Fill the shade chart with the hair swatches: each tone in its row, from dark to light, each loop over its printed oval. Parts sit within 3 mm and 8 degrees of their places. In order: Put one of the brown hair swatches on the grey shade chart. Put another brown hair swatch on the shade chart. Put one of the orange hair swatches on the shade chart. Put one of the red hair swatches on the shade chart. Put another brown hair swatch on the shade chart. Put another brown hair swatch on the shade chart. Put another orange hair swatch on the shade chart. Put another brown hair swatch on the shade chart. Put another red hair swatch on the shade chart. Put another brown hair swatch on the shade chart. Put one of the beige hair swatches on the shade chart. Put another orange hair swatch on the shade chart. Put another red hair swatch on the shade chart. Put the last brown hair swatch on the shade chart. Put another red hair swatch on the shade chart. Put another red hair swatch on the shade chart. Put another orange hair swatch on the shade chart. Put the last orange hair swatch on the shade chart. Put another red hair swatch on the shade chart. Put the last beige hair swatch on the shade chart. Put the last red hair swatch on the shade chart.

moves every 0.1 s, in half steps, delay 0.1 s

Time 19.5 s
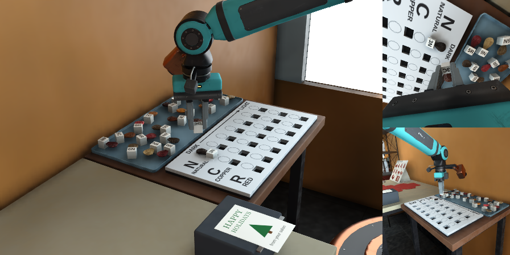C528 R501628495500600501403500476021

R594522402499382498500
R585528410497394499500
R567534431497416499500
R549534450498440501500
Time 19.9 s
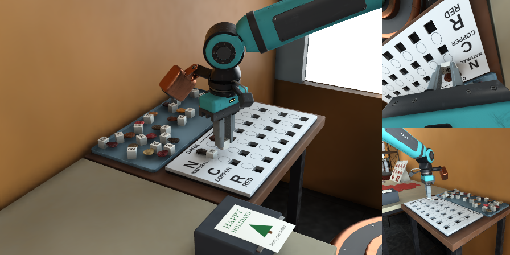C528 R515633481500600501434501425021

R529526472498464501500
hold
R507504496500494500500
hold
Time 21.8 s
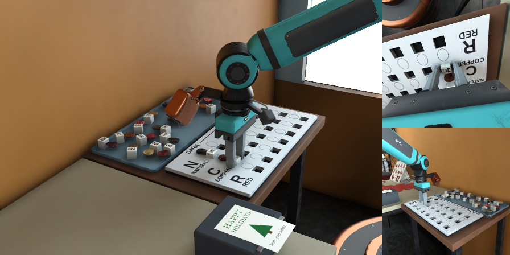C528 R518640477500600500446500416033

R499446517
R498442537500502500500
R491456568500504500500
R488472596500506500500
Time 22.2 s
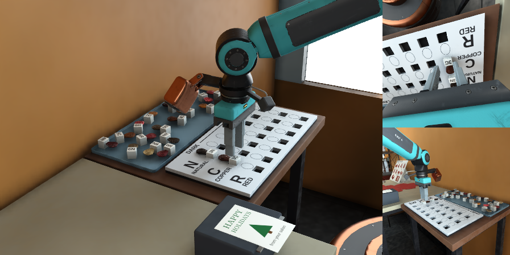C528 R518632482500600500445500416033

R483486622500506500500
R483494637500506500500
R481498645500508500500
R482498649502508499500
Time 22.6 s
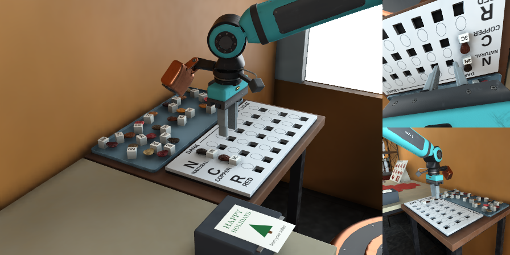C528 R515630502500600499442499418033

R482498649502508499500
R480498651503508501500
R480498651503508501500
R482500649503508501500
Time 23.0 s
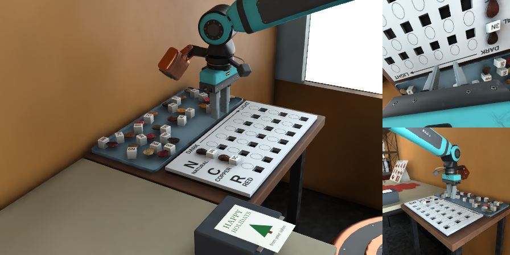C528 R511630525500600499439500421033

R482506639
R485514626502506499500
R489524597
R492528569
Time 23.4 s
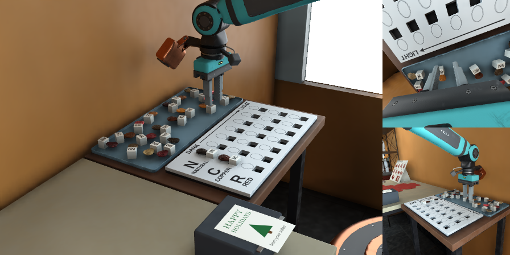C528 R509632546500600499436500423033

R496522538501502502500
R497512518
hold
hold
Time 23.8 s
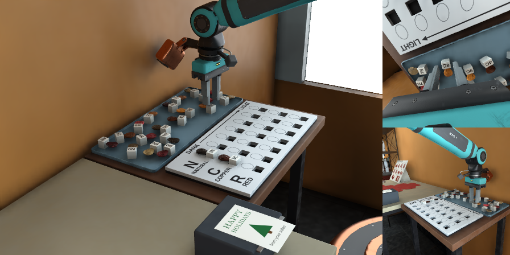C528 R508635551500600500435500424033

hold
hold
R502512499502500499500
R502524499
R502530499
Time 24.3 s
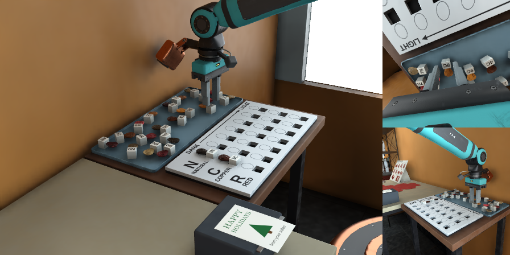C528 R508637551500600500435500424033

R502526499
hold
hold
hold
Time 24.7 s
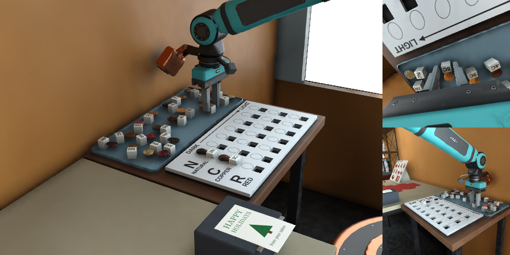C528 R508640551500600500435500424033

R501500497500502500481
hold
hold
hold
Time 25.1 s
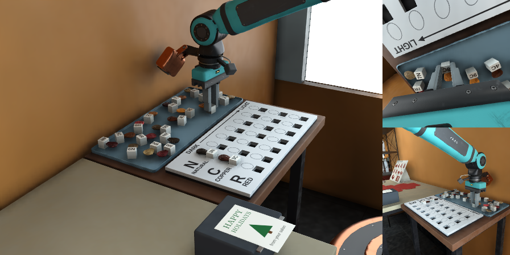C528 R508640551500600500435501424021

hold
R502498499500498500490
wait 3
R502480499
R503462498
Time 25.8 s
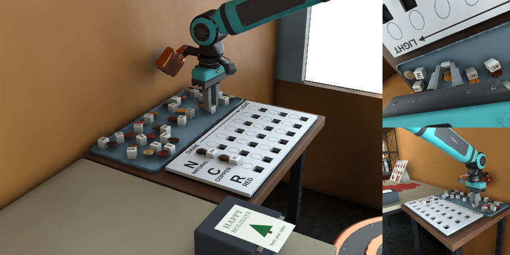C528 R508640551500600500435501424021

R515444490
R531440482500498500500
R559444467500496500500
R584456453500492500500
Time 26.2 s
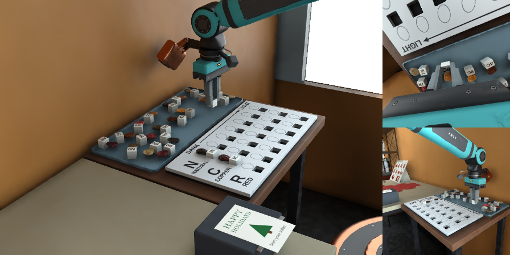C528 R510633550500600500436500423021

R605470442500490500500
R620484435500488500500
R625498432500488500500
R627510431500488500500
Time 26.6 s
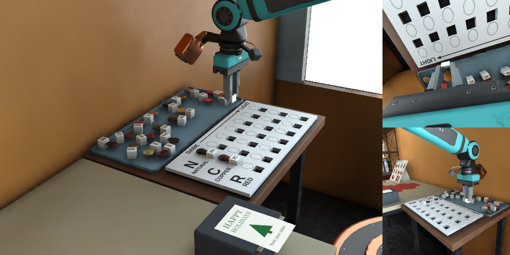C528 R527628541500600500440500420021

R620520435500490500500
R607528441499492498500
R584534453499492498500
R559534467
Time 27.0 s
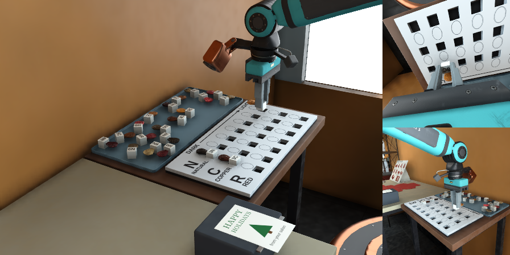C528 R545632531500600500444500417021

R536524482
R518512491
hold
hold
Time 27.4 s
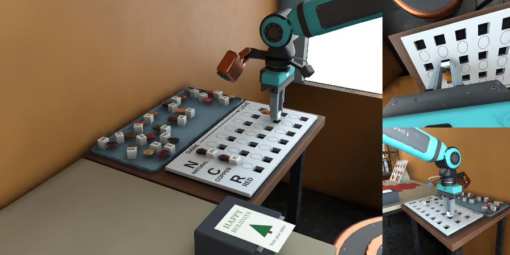C528 R551636528500600500446500416021

hold
R502502499
R500508500
R500518500
R501522502
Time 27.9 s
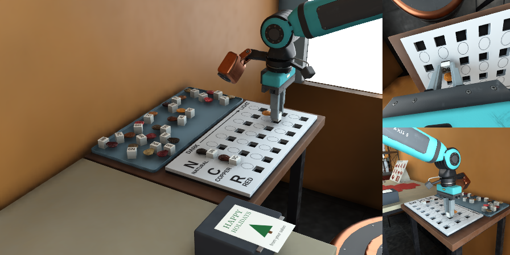C528 R551637528501600500446500416021

R503518501
R502510499501500502512
R502504499
hold
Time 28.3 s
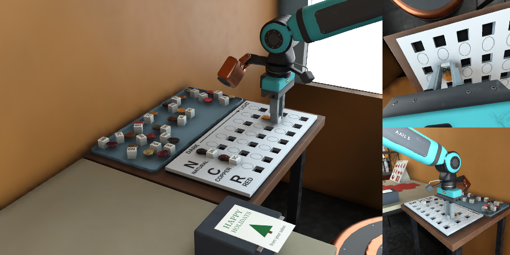C528 R551640528500600500446500416033

hold
hold
hold
R502480499
R500460500
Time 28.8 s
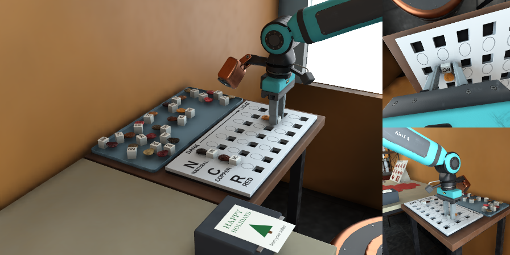C528 R551639528500600500446500416033

R491446513501500502500
R479442527502502503500
R461458551504506507500
R445474573505508508500
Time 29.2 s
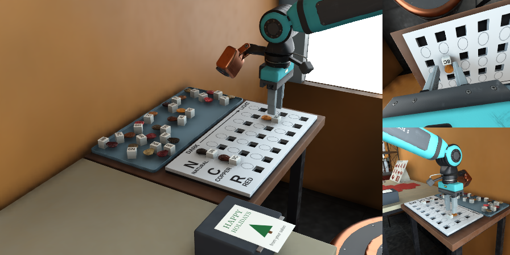C528 R548631532498600501445500416033

R431488592508510512500
R419494604509510513500
R415498609511512514500
R415498612511512514500
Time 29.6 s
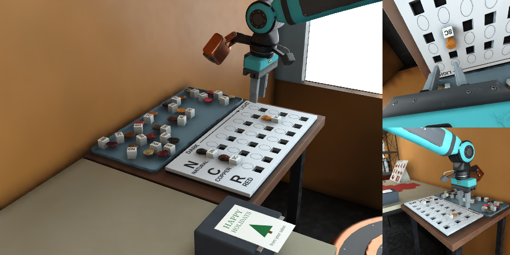C528 R536630547492600506440500420033

R415498612511512514500
R415498612511512514500
R419502604510510512500
R427510594510508512500
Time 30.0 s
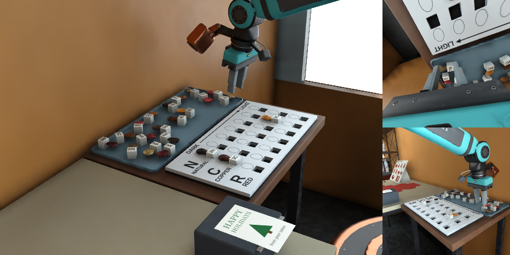C528 R522630564486598512435500424033

R445518573508508509500
R461524551507506507500
R478520528
hold
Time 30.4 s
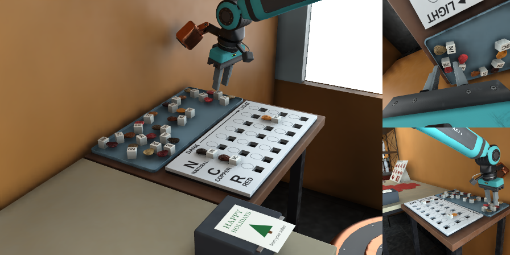C528 R515634574483597516433500426033

hold
hold
hold
R501510497502496499500
R501522497502492499500
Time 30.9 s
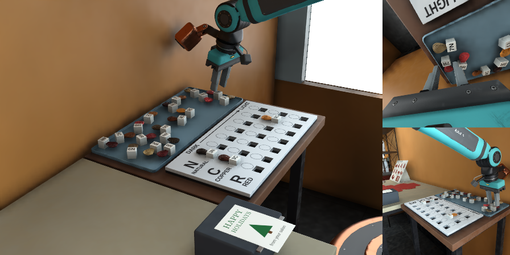C528 R514635575482597516433500426033

R499528498
R499526498500494500500
R501516497
hold
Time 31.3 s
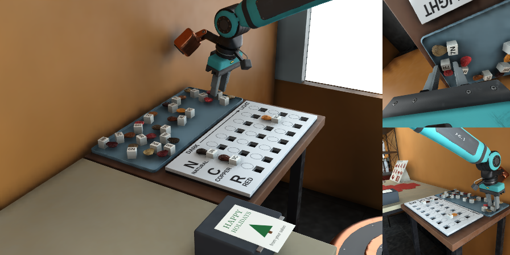C528 R514639575482597516436501424033

hold
R502498499501500502481
R502498499
hold
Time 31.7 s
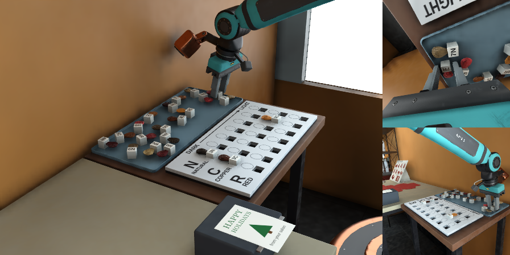C528 R514640575481597516436500423022

R501498497500500500500
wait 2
R502498499500500500490
hold
R502488499
R502470499
R506452491
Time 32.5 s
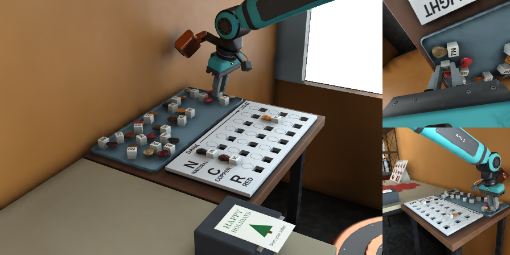C528 R514639575482597516436500423021

R515442479
R527444457500498500500
R542452435500496500500
R555466415500494500500
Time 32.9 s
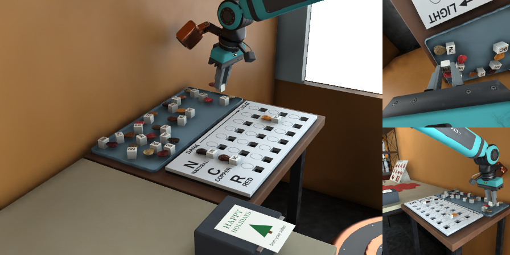C528 R517630570481597516436500423021

R566480399500494500500
R572490390500494500500
R574496386500494500500
R574498386500494500500
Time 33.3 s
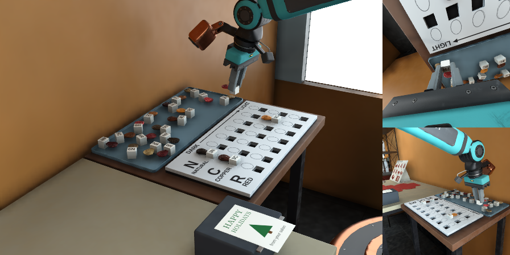C528 R528628554481597516439501421021

R574498386499494498500
R576498385497494499500
R577498387497494499500
R577500387498494501500
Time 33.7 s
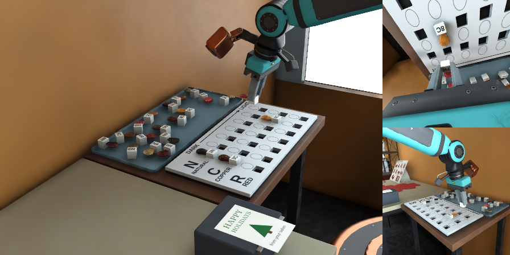C528 R539628536480597515442501419021

R577506387500494500500
R573514392500494500500
R566522399499494498500
R556530417497494499500
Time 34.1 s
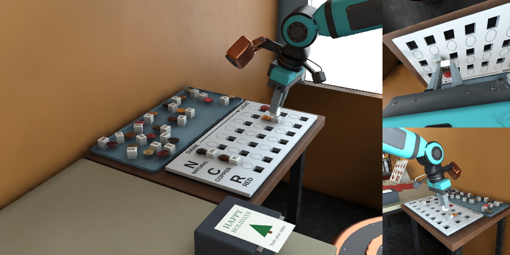C528 R551630519480597514444501417021

R541534438
R529530460
hold
hold
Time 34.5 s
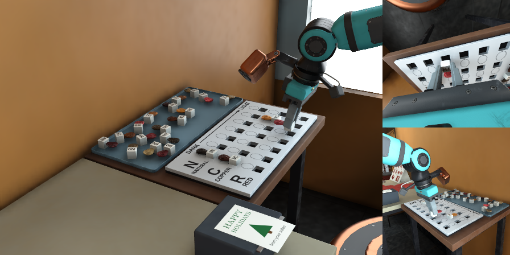C528 R556635510480597513446500416021

R502502496
hold
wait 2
R501502502
R501508502500498500500
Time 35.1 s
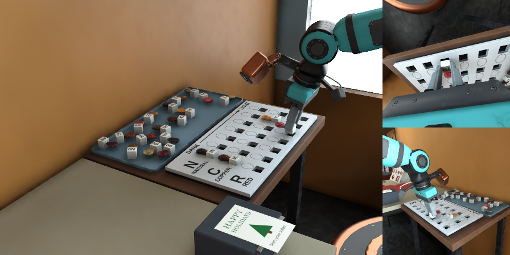C528 R556635510480597513446500416021

R501518502
R502522499
R502518499
R502510499501500502512
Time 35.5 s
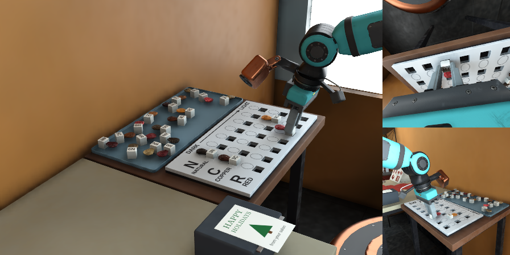C528 R556638510480597513447500416021

hold
hold
hold
hold
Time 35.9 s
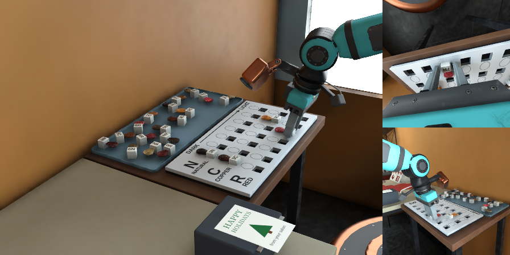C528 R556639510479597513447500416033

hold
R500482500
R498462501
R484448505499498498500
R467446512
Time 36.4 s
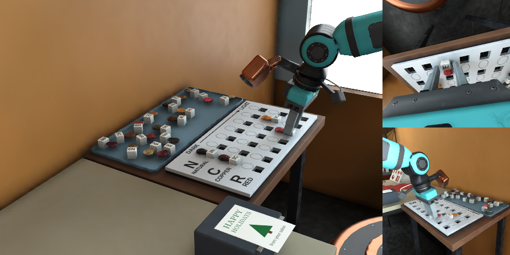C528 R556635510479597513447500415033

R437460521498494497500
R409476532497492495500
R385490540496488493500
R372498544496486493500
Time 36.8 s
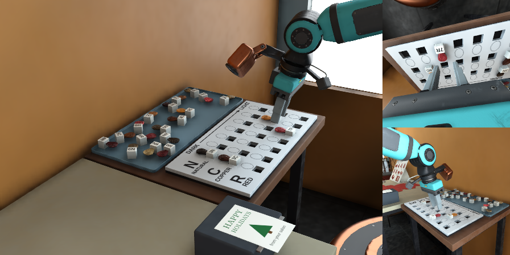C528 R543630515482598511450500413033

R364500547496486493500
R362500548497486495500
R362498548498486494500
R362498548498486494500
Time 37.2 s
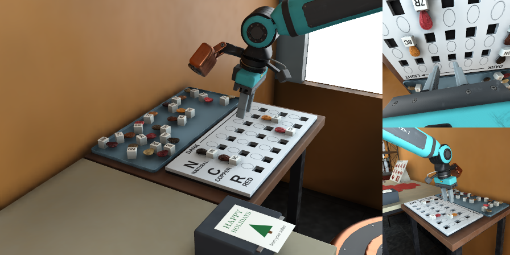C528 R522630522485599507457500410033

R361498546498486494500
R364500547496486493500
R372506544497486495500
R385512540497488495500
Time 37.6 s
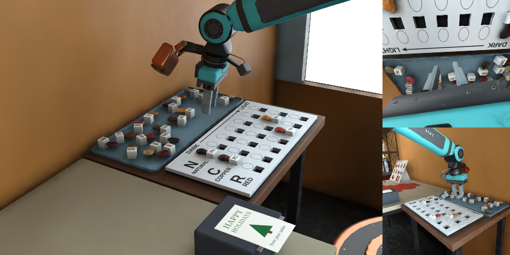C528 R500630530488599505464500407033

R412522530
R437526521499494498500
R464522511
R484510505500498500500
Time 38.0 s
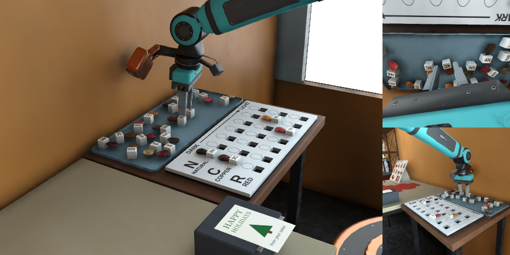C528 R488634534490599503468500405033

R496504500
hold
hold
R502512499500496500500
R502524499500494500500
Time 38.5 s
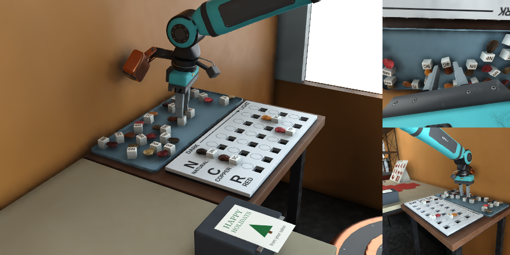C528 R487635534490599503468500405033

R502528499
R500524500
R502514499
hold
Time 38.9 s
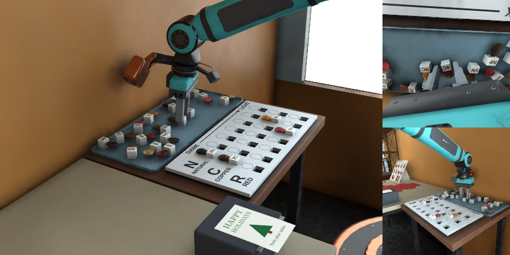C528 R487639534490599503471500404033

R502502499
R502500499500500500481
hold
hold
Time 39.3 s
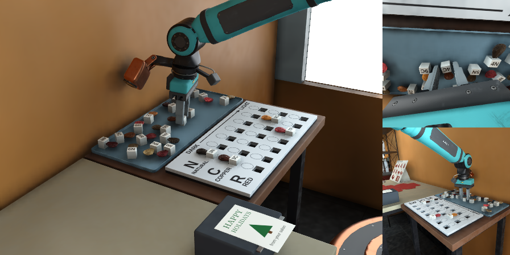C528 R487640534490599503471500404022

hold
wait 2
R502478499500500500490
R502460496
R510444486
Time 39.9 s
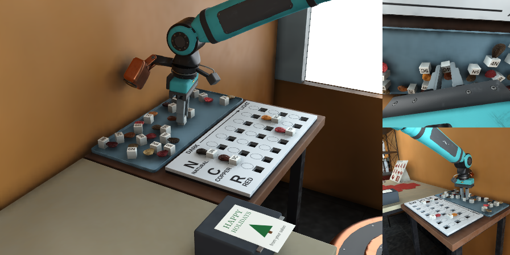C528 R487638534490599503471500404021

R522440472501504502500
R543446449501508502500
R561458425500512500500
R576472407500516500500
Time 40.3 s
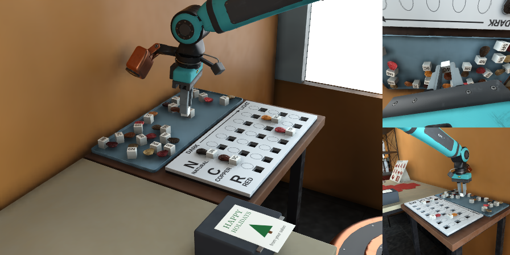C528 R492630527490599504468500405021

R584484397500518500500
R589492391500518500500
R591498390499518498500
R593504389499520498500
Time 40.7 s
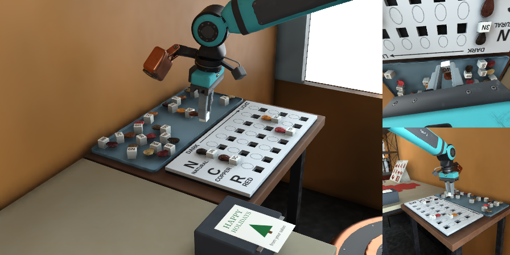C528 R505628511490599505458501409021

R591512390499520498500
R586520397498518501500
R577528408498516501500
R562532430498512501500
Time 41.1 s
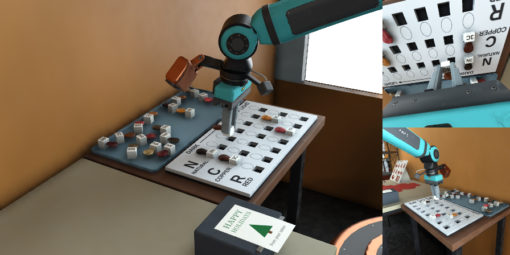C528 R519631494491599506449500414021

R544534450499508498500
R527524471
hold
R506504494
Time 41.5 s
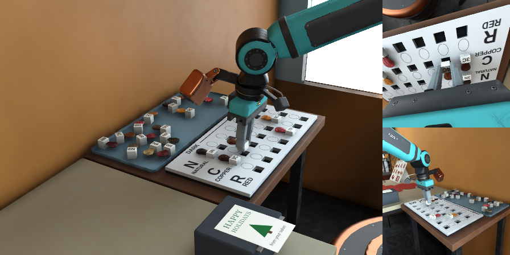C528 R524635488492599506446500416021

hold
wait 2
R502502499
R503508501499502503500
R503518501
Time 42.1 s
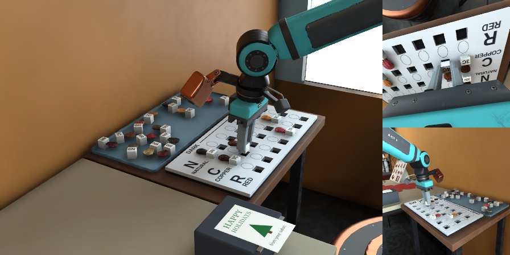C528 R524636488492599506446500416021

R503522501
R500518500500500500500
R500512500500500500512
hold
